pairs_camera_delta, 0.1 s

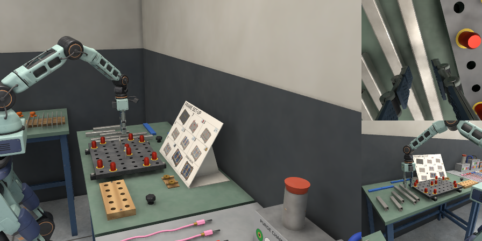R -325 50 1827, 1 96 29, 29 27 -92, 37. Base. Camera 1454, -1 -96 -29

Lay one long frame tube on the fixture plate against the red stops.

position x=+1 y=+5 z=+1 rotation rx=+0.0 ry=+0.1 rz=+0.0
